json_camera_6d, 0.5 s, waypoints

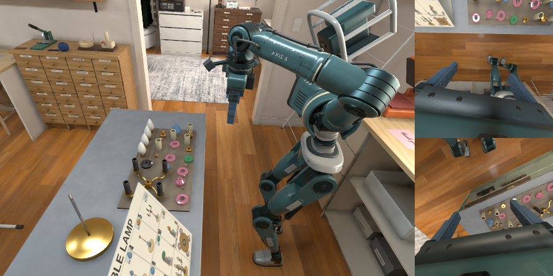R 102 -210 997, -5 78 62, -23 59 -77, 110. L 80 -88 704, -6 78 62, 23 -59 77, 110. Base. Camera 763, 5 -78 -62
{"right": {"position": [0.102, -0.210, 0.997], "rotation": [0.972, 0.183, -0.147, -0.228, 0.593, -0.772], "gripper": 0.110}, "left": {"position": [0.080, -0.088, 0.704], "rotation": [-0.972, -0.183, 0.145, 0.227, -0.593, 0.772], "gripper": 0.110}, "base": [0.000, 0.000, 0.000]}

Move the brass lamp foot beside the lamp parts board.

{"right": {"position": [0.101, -0.209, 0.997], "rotation": [0.972, 0.183, -0.146, -0.228, 0.593, -0.772], "gripper": 0.110}, "left": {"position": [0.080, -0.087, 0.703], "rotation": [-0.973, -0.183, 0.145, 0.226, -0.593, 0.773], "gripper": 0.110}, "base": [0.024, 0.018, 0.099]}
